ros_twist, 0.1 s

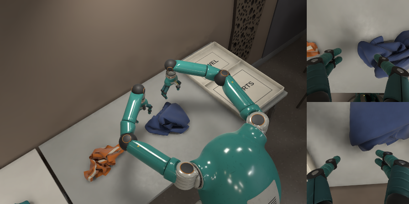R 626 -92 950, 0 0 -100, -1 100 0, 85, tips 0 -52 146, 12 50 147, -12 50 147. L 596 149 928, -1 0 -100, 0 -100 0, 78, tips 0 48 146, 12 -47 147, -12 -47 147. Base. Camera -383 630 2367, 55 -32 -77, -57 -82 -7

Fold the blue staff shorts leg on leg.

right_twist: {linear: {x: 0.070, y: -0.011, z: -0.044}, angular: {x: 0.00, y: 0.00, z: 0.00}}
right_gripper: {position: 0.080}
right_thumb: {thumb_x: 0.000, thumb_y: 0.020, thumb_z: 0.000}
right_index: {index_x: 0.000, index_y: -0.017, index_z: 0.000}
right_middle: {middle_x: 0.000, middle_y: -0.017, middle_z: 0.000}
left_twist: {linear: {x: 0.072, y: -0.121, z: -0.070}, angular: {x: 0.00, y: 0.00, z: 0.00}}
left_gripper: {position: 0.067}
left_thumb: {thumb_x: 0.000, thumb_y: -0.023, thumb_z: 0.000}
left_index: {index_x: 0.000, index_y: 0.000, index_z: 0.000}
left_middle: {middle_x: 0.000, middle_y: 0.000, middle_z: 0.000}
cmd_vel: {linear: {x: 0.000, y: 0.000}, angular: {z: 0.00}}
